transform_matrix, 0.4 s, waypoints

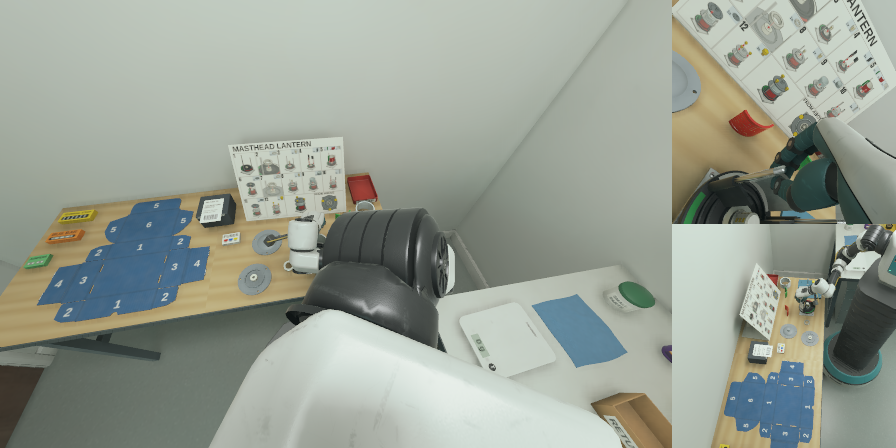R 242 -445 901, -15 -16 -97, 51 -86 7, 0, tips 15 39 124, 23 53 125, 7 53 125, -11 43 56, -22 42 51. Base. Head -69 54. Camera 16 -73 1553, 22 -55 -81, -93 -37 0
matrix: 0.849 0.507 -0.152 0.242 0.484 -0.859 -0.165 -0.445 -0.214 0.066 -0.975 0.901; gripper: 0.000; thumb: 0.015 0.039 0.124; index: 0.023 0.053 0.125; middle: 0.007 0.053 0.125; ring: -0.011 0.043 0.056; little: -0.022 0.042 0.051
base: 0.000 0.000 0.000
head: -1.196 0.940

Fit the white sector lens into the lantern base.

matrix: 0.848 0.507 -0.152 0.241 0.484 -0.859 -0.165 -0.443 -0.214 0.066 -0.975 0.902; thumb: 0.016 0.052 0.119; index: 0.022 0.047 0.123; middle: 0.005 0.047 0.121; ring: -0.011 0.043 0.055; little: -0.021 0.041 0.051
head: -1.195 0.940
